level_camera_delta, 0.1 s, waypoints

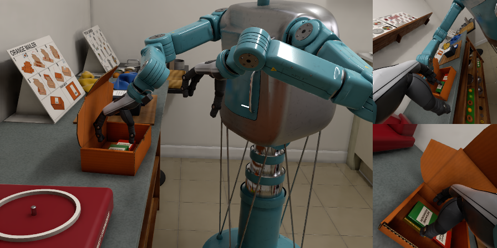R -188 437 1088, -1 100 -1, -99 -1 12, 75, tips 15 2 124, 21 91 126, 4 91 125. L 47 282 963, -20 95 23, 63 31 -72, 80, tips 15 0 124, 21 -95 125, 4 -94 125. Base. Camera 1317, 1 33 94, 100 -4 0

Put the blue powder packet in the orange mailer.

R516472571500499500499t500500500i500500500m500500500 L500500500500500501500t500500500i500501500m500500500 B500500500
